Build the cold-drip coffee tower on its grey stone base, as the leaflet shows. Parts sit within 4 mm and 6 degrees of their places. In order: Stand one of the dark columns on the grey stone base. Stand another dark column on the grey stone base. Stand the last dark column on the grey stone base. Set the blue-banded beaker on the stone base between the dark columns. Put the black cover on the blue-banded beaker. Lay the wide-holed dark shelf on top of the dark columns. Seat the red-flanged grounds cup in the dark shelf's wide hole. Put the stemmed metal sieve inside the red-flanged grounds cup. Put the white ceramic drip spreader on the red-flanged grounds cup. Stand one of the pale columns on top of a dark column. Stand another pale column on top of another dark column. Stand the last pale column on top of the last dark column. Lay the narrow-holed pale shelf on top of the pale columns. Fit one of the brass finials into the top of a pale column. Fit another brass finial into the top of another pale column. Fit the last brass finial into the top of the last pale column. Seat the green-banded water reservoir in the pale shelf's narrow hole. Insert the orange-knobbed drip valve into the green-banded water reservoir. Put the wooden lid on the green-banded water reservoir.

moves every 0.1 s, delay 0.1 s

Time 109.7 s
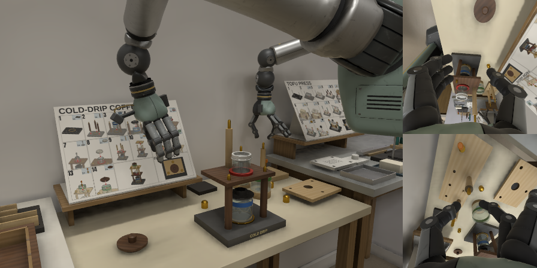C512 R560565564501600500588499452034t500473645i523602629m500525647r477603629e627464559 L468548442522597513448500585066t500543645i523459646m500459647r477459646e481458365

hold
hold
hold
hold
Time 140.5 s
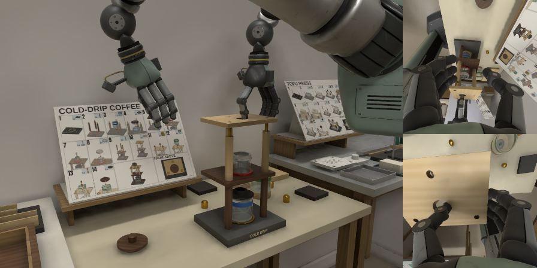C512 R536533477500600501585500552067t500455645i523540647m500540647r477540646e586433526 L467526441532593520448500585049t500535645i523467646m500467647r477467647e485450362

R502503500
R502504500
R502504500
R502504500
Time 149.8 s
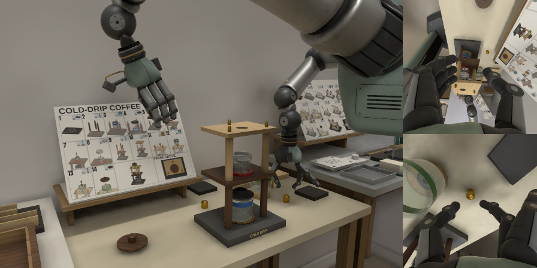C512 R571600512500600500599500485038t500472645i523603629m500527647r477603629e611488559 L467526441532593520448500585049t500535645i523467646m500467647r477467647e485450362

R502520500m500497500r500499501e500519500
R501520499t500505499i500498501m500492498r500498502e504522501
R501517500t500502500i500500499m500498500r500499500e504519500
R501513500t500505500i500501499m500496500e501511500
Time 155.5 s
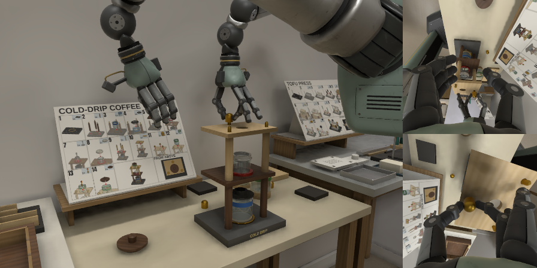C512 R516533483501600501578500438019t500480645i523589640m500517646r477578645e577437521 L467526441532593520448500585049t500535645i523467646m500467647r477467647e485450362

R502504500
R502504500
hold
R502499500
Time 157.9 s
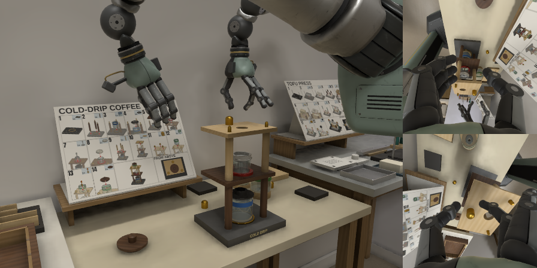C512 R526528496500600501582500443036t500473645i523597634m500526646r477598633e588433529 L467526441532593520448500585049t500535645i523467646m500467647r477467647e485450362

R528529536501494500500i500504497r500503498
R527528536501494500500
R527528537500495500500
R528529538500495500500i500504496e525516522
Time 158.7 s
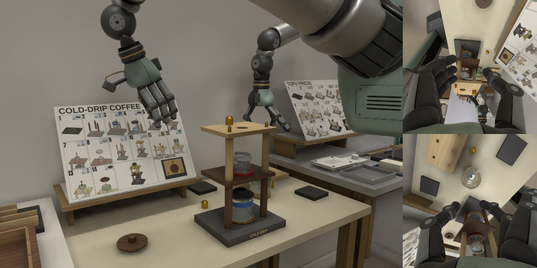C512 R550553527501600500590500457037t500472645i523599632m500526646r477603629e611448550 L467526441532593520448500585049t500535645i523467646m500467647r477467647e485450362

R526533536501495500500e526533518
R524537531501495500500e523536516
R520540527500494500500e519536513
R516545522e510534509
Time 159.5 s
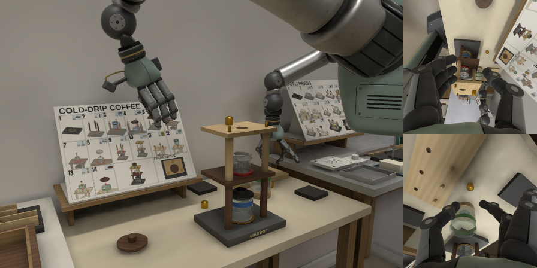C512 R565590548501600500595499468037t500472645i523599633m500526646r477603629e628479562 L467526441532593520448500585049t500535645i523467646m500467647r477467647e485450362

R501528499i500504496e490515500
R500514499
hold
Ri500504496
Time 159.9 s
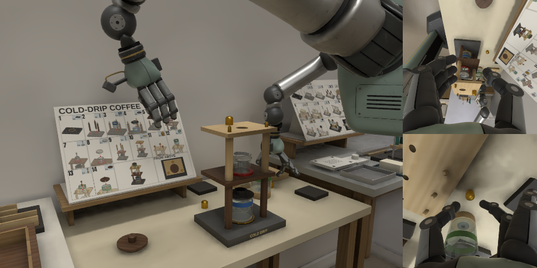C512 R566601548500600500595500468037t500472645i523598633m500526646r477603629e626486562 L467526441532593520448500585049t500535645i523467646m500467647r477467647e485450362

R501499499
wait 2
R500499499i500504496
R500499498
hold
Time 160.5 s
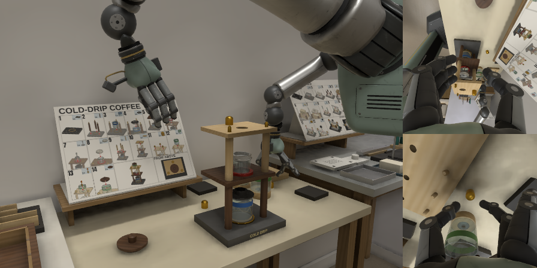C512 R566601548500600500595500468037t500472645i523598633m500526646r477603629e626486562 L468526441532593520448500585049t500535645i523467646m500467647r477467647e485450362

hold
Ri500504496
hold
R501505500i500505496
R501517500500499499500t500504499i500504496m500495499r500499501
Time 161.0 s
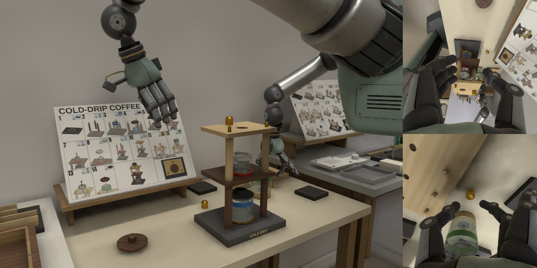C512 R565601547500600500595500468037t500472645i523598633m500526646r477603629e625486562 L468526441532593520448500585049t500535645i523467646m500467647r477467647e485450362

R501524500t500501500i500505496m500499500r500500499
R501523500t500504500m500496500
R501516500t500507500m500494500r500501499
R502507499t500510500m500491500
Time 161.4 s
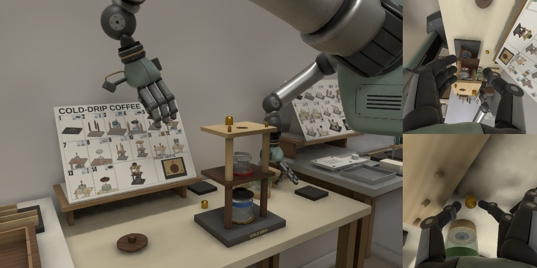C512 R566610548502600500595499469031t500475645i523601631m500523646r477600632e622491561 L467526441532593520448500585049t500535645i523467646m500467647r477467647e485450362

Rt500511500m500490500
R501499499t500503499i500501499m500496499r500502498
Rt500504498i500498501m500492497r500499501
Rt500506497i500495505m500488495r500495504
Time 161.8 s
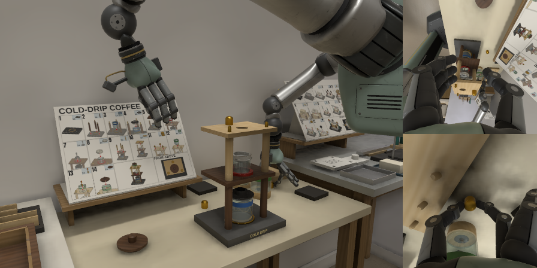C512 R566611548501600500595499469020t500481645i523601631m500518647r477600632e622492561 L468526441532593520448500585049t500535645i523467646m500467647r477467647e485450362

R501494500i500493505r500493505e503504500
R501483500t500508497i500494505m500487495r500493505e508501501
R501470500i500493505r500493505e509489502
R501458500i500493504r500493504
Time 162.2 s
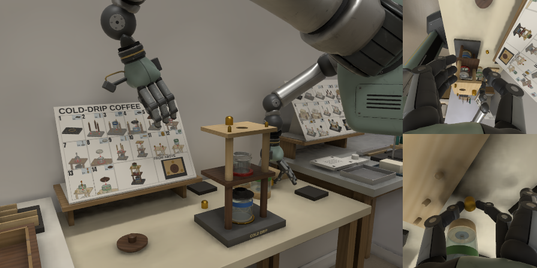C512 R566607548501600500595499469018t500481644i523593637m500517646r477592637e624492561 L467526441532593520448500585049t500535645i523467646m500467647r477467647e485450362

R500450498i500495503r500493504
R499448494i500495503r500494503
R497449488i500494503r500493503e500472499
R496452480
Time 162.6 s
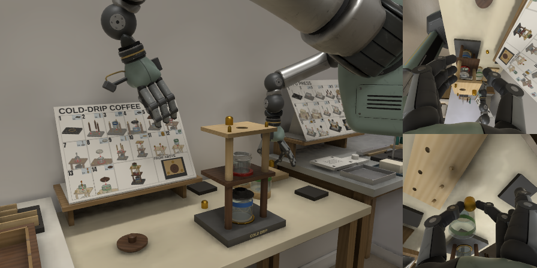C512 R565586546501600500595500468018t500481644i523585642m500517646r477584642e630483562 L468526441532593520448500585049t500535645i523467646m500467647r477467647e485450362

R493456471r500495503e487474496
R491462463i500497501e478471493
R490466460i500497501e472469490
R490467458e472471489
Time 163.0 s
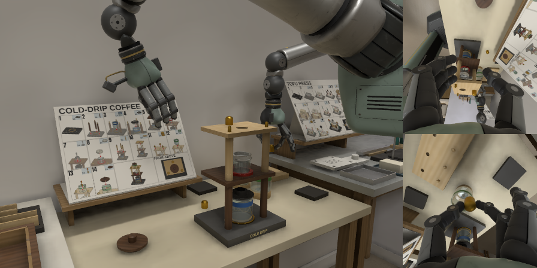C512 R561568534501600501595499468018t500481644i523580644m500517646r477579645e626471560 L468526441532593520448500585049t500535645i523467646m500467647r477467647e485450362

R490468457500500500500e472468486
R490468457e471469483
R490468458e473473483
R490469458e475471480
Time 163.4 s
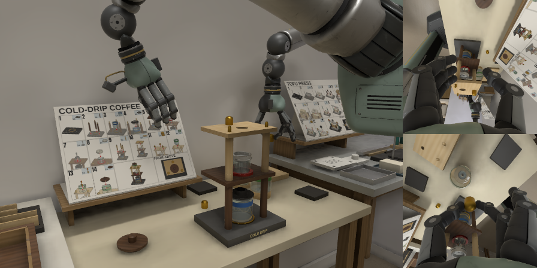C512 R556554516501600501595500468018t500481644i523578645m500517646r477578645e614457555 L467526441532593520448500585049t500535645i523467646m500467647r477467647e485450362

R490468458e476466475
R490467459e478470475
R490468458e479477476
R490469459e480480476
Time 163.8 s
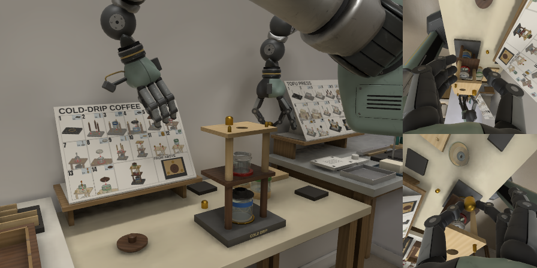C512 R550540498501600501595500468018t500481644i523578645m500517646r477578645e603444545 L467526441532593520448500585049t500535645i523467646m500467647r477467647e485450362

R490468459
R490467458
R491473461
R492483465
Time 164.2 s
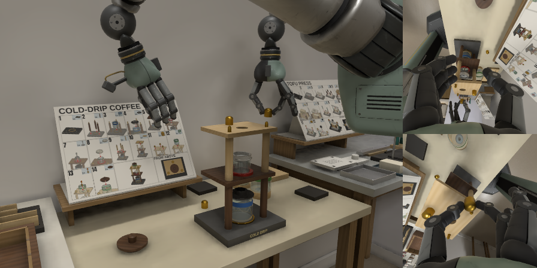C512 R544526478501600501595500468018t500481644i523578645m500517646r477578645e592433531 L467526441532593520448500585049t500535645i523467646m500467647r477467647e485450362

R495498476
R499511489
R501514499
R502507502
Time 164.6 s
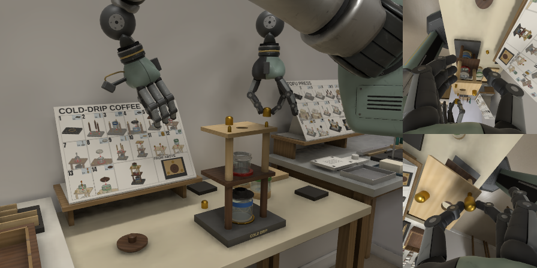C512 R542528471501600501595499468018t500481644i523578645m500517646r477578645e587433527 L467526441532593520448500585049t500535645i523467646m500467647r477467647e485450362

hold
hold
hold
hold
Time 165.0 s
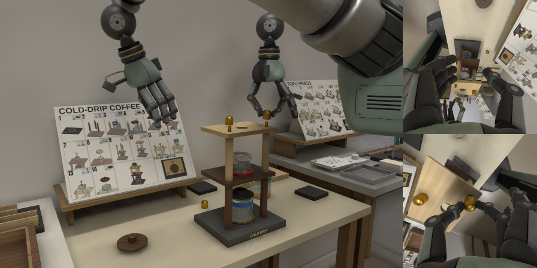C512 R542529472501600501595500468018t500481644i523578645m500517646r477578645e586434528 L467526441532593520448500585049t500535645i523467646m500467647r477467647e485450362

hold
R502500502
hold
hold
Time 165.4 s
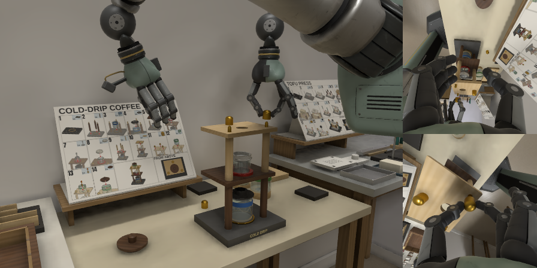C512 R542529472501600501595500468018t500481644i523578645m500517646r477578645e586434528 L467526441532593520448500585049t500535645i523467646m500467647r477467647e485450362

hold
hold
R502500500
R502502499
R502503499
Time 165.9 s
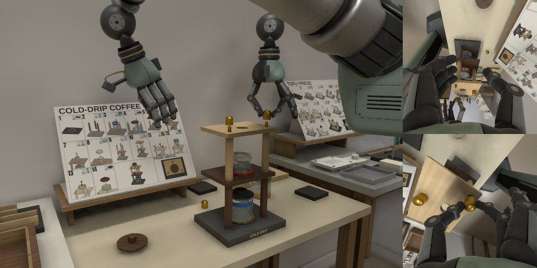C512 R542529472501600501595500468018t500481644i523578645m500517646r477578645e586435528 L467526441532593520448500585049t500535645i523467646m500467647r477467647e485450362

R502503500
R502503500
R502504500e499500499
R502504500
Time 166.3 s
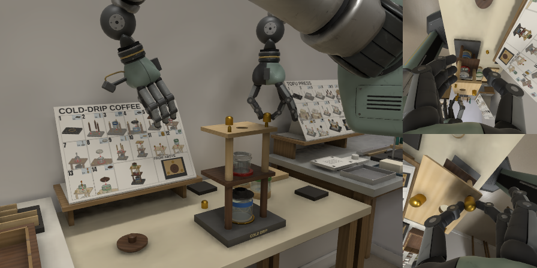C512 R542531471501600501595499468018t500481644i523578645m500517646r477578645e585435528 L467526441532593520448500585049t500535645i523467646m500467647r477467647e485450362

R501504501
R501505501
R502505500
R502505500
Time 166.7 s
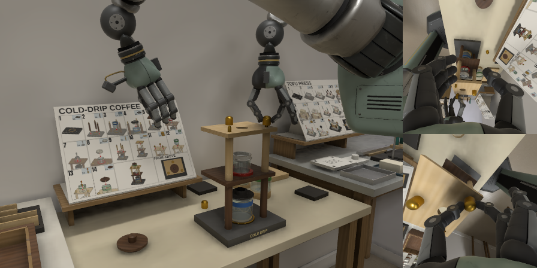C512 R542534472501600501595500468018t500481644i523578645m500517646r477578645e585436528 L467526441532593520448500585049t500535645i523467646m500467647r477467647e485450362

R502505500
R502503500
R502499500
hold
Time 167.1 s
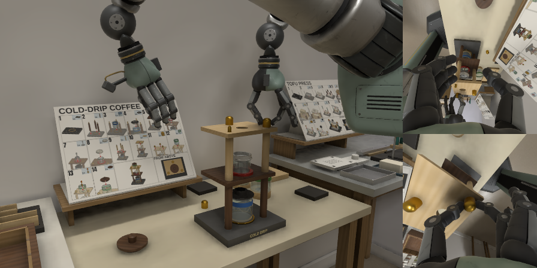C512 R542535472501600501595500468017t500481644i523578645m500516646r477578645e584437528 L467526441532593520448500585049t500535645i523467646m500467647r477467647e485450362

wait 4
Rt500507498m500489496
Rt500503499m500495498
R502498500t500499500m500500501
Rm500501500
Rt500499500
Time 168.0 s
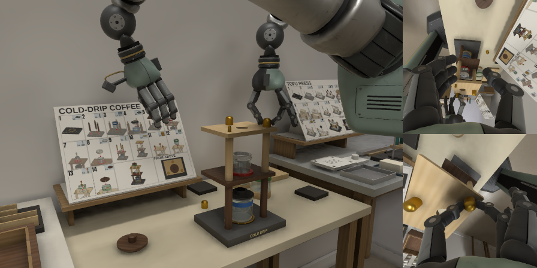C512 R542535472501600501595500468020t500480644i523578645m500518646r477578645e584437528 L467526441532593520448500585049t500535645i523467646m500467647r477467647e485450362

R501498500m500500499
R501490500t500498500m500501500
R501480501500499500500m500501500
R496474505500496501500t500495500i500503499m500505500r500503498
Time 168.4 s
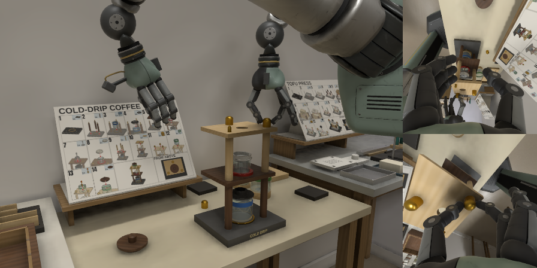C512 R542533471501600501595499468023t500479645i523578645m500519646r477578645e585436528 L467526441532593520448500585049t500535645i523467646m500467647r477467647e485450362

R488473509500491501500t500494500i500512493m500507500r500513493
R473482517500486502500i500514492r500517490
R461492524500483502500i500514492r500516489
R456498528500482502500i500511493r500510492e493500494
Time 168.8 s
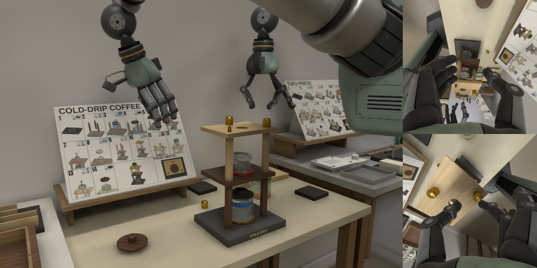C512 R534523477499600501599501484034t500473645i523590638m500525646r477592638e588432527 L468526441532593520448500585049t500535645i523467646m500467647r477467647e485450362

R456499528500481503500t500499500i500509493r500508493e492500492
R457499527500481504500e490502492
R460501526500481504500r500504497e487504491
R465507523500481503500
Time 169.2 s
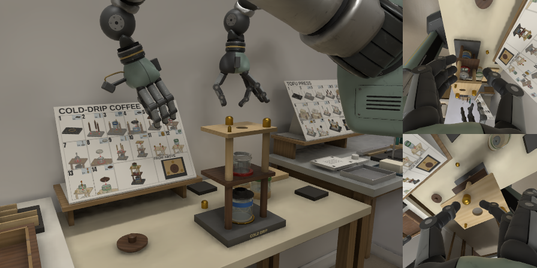C512 R514523490496600499599504511036t500472645i523598633m500526646r477601630e584432523 L467526441532593520448500585049t500535645i523467646m500467647r477467647e485450362

R469514520500482503500i500504496
R472525517500486503500
R477534515500492502500i500503498
R485545511
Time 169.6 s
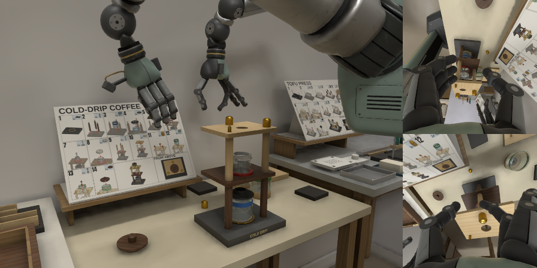C512 R502529498494600498594507533036t500472645i523598633m500526646r477603629e578436522 L467526441532593520448500585049t500535645i523467646m500467647r477467647e485450362

R492552506500499501500i500504496
R498554502
R501555501
R502554500
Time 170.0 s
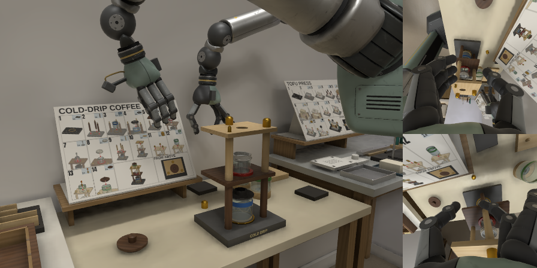C512 R497550501494600497593507536036t500472645i523601630m500526646r477603629e570449524 L467526441532593520448500585049t500535645i523467646m500467647r477467647e485450362

R502554500
R501554499e486534498
R501554499
R502553500e490544501
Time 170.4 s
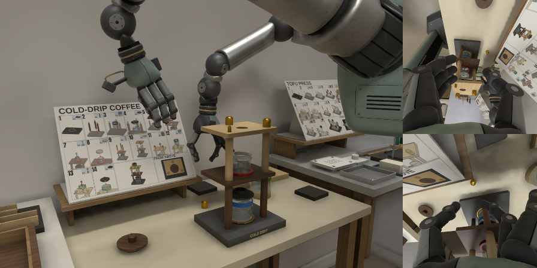C512 R497574501493600497593507536036t500472645i523602629m500526646r477603629e565463525 L467526441532593520448500585049t500535645i523467646m500467647r477467647e485450362

R502550500
R502540501
R502528500e496525498
R502514500e499518501
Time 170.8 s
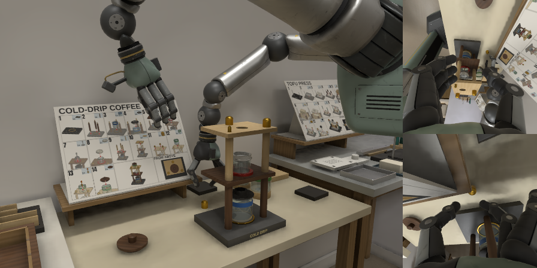C512 R497596501493600497593507536036t500472645i523602629m500526646r477603629e561480524 L467526441532593520448500585049t500535645i523467646m500467647r477467647e485450362

R502504500e499507500
hold
hold
hold
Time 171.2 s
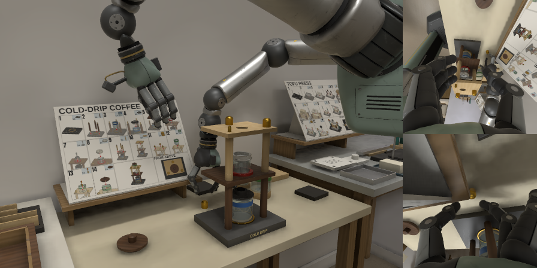C512 R497600501493600497593508536036t500472645i523602629m500526646r477603629e561483525 L467526441532593520448500585049t500535645i523467646m500467647r477467647e485450362

hold
R501512501
R501524502500500501500t500503499i500499502m500495499r500498501
R501527501t500501500i500500501m500499500r500499500
R501520500t500504500m500497500r500501499
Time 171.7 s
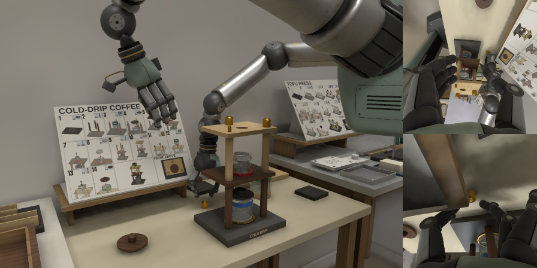C512 R497606501492600497593508536033t500473644i523603629m500524646r477601630e560489523 L467526441532593520448500585049t500535645i523467646m500467647r477467647e485450362

R502512499t500507501m500495501r500502499
Rt500510501i500501499m500491501
Rt500511500m500489500
Rt500502499i500499500m500496499r500499501
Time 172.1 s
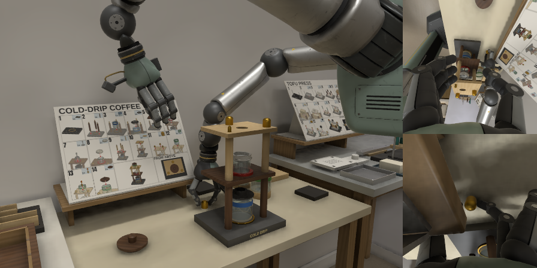C512 R497611501492600497593508537024t500479645i523602630m500520647r477603628e560492523 L467526441532593520448500585049t500535645i523467646m500467647r477467647e485450362

R501499501t500503497i500496504m500492496r500497503
R501497501t500506496i500494505m500488494r500493506
R501488500i500494505m500489495r500492506
R501475500t500509497i500491507m500488496r500493506
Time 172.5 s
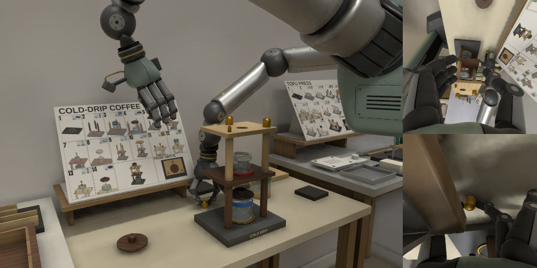C512 R497610501492600497593508536019t500480644i523598634m500517646r477599633e560490523 L467526441532593520448500585049t500535645i523467646m500467647r477467647e485450362

R502461500i500495504r500494505
R502451500r500493504
R502446500t500508498i500499500r500495503
R502444500
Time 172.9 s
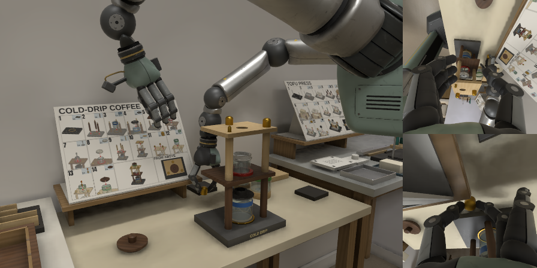C512 R497596501492600497593509536019t500481644i523590639m500517646r477591639e562481526 L467526441532593520448500585049t500535645i523467646m500467647r477467647e485450362

R502444501i500499501
R502444500i500495503
R502443500e508465496
R502444500i500498501
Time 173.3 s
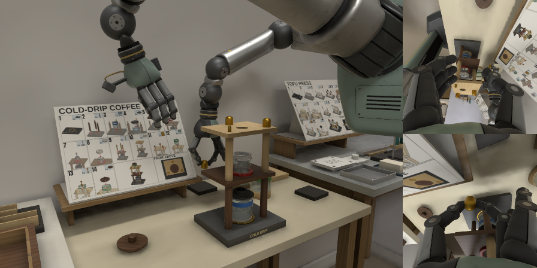C512 R497572501491600497593509536019t500481644i523588641m500518646r477584643e567466528 L467526441532593520448500585049t500535645i523467646m500467647r477467647e485450362

R501443500i500498501
R501444500
R502445498
R504445494
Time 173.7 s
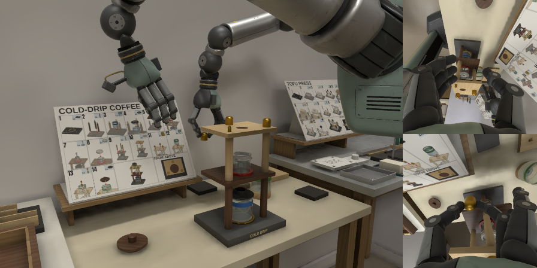C512 R497548501492600497593509536019t500481644i523584643m500518646r477584643e572451527 L467526441532593520448500585049t500535645i523467646m500467647r477467647e485450362

R508450485500502500500i500498501
R512455475500505500500
R515467467500510499500
R517477460500516499500e501482482
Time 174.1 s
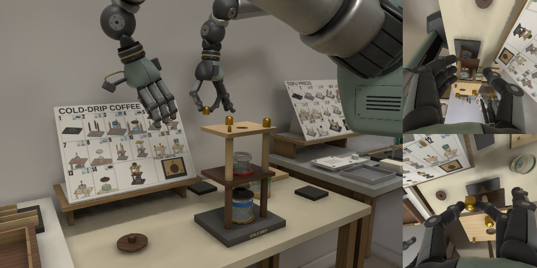C512 R499526495491600498594509533019t500481644i523582644m500518646r477584643e576440523 L467526441532593520448500585049t500535645i523467646m500467647r477467647e485450362

R520488454500518500500e499483480
R521495451500518500500e495491482
R522499449500517500500e490497481
R522502450500516500500e492493476
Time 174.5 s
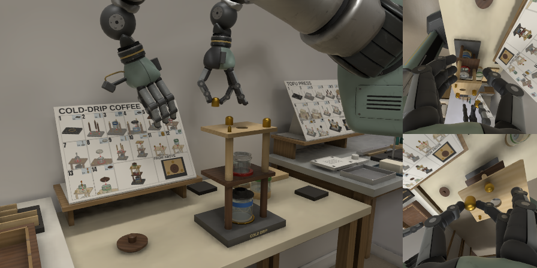C512 R506520475491600500599509508019t500481644i523582644m500518646r477584643e576433515 L467526441532593520448500585049t500535645i523467646m500467647r477467647e485450362

R519507455499514500500e491496476
R516512464499512500500
R510518479499507500500
R504519494
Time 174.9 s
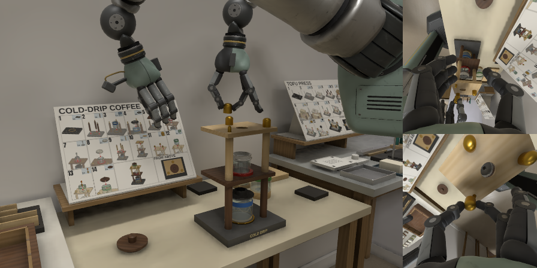C512 R513524454491600503598509485019t500481644i523582644m500518646r477584643e570433506 L467526441532593520448500585049t500535645i523467646m500467647r477467647e485450363

R502512501
R502504502
R502499501500500500500
hold
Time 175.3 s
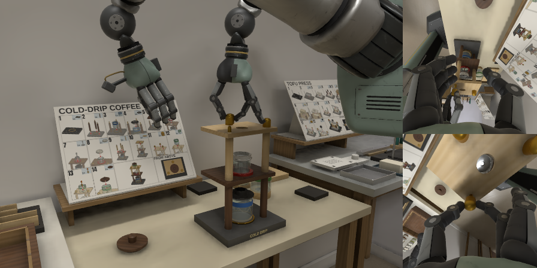C512 R514529454491600502598509485019t500481644i523582644m500518646r477584643e569435507 L467526441532593520448500585049t500535645i523467646m500467647r477467647e485450363

hold
R501500500
R501502500
R501503500
